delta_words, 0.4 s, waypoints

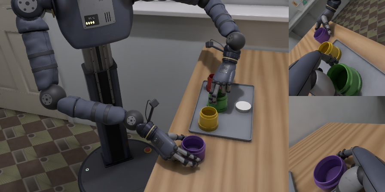R 98 762 721, 83 53 17, 20 0 -98, 96, tips 15 -12 123, 23 106 124, 6 106 125, -10 40 66, -21 39 60. L 242 725 979, 0 100 0, 56 0 83, 84, tips 15 2 125, 23 -96 127, 6 -97 126, -10 -40 66, -21 -39 59. Base. Camera 792, -5 59 81, 100 8 0

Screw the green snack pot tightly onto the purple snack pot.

R right 7 down 5 away 1 tipaway 0t500506502i500497501m500495500r500500500l500500499 L left 1 down 8 near 1 tipaway 0 close 27t500493500i500509499m500507499r500499499l500501500 B500500500
